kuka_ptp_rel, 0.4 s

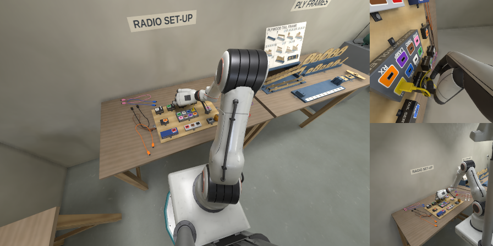R joints 18 27 116 -74 -64 1, 682 6 59, 75 9 -65, -5 100 8, 0, tips 27 51 155, 26 80 157, 9 65 88, -15 61 79, -31 59 72. Torso joints 508. Base. Camera 12 138 714, 57 -14 -81, -25 -97 0

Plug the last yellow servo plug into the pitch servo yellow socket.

PTP_REL {A1 0.10, A2 -1.82, A3 0.30, A4 -0.83, A5 -0.10, A6 1.40}
SET_thumb({thumb_x -1.8, thumb_y -11.0, thumb_z 5.1})
SET_index({index_x -1.6, index_y 10.9, index_z 6.0})
